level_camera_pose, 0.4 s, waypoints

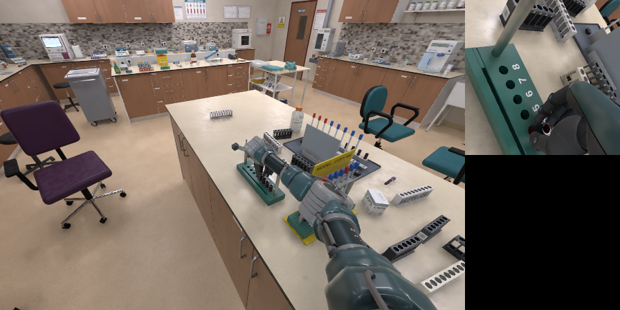R 131 596 660, 1 99 -13, 53 10 84, 10, tips 16 36 125, 21 60 123, 3 60 121, -12 70 122, -28 72 109. Base. Head -29 35. Camera 655, 0 58 81, 100 0 0
R533649415501599487553510584010t500500500i500500500m500500500r500500500l500500500 B500500500 E500500

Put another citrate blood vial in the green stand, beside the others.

R530638410501599487553510584022t499492500i500506501m500506503r500502500l500502500 E501499
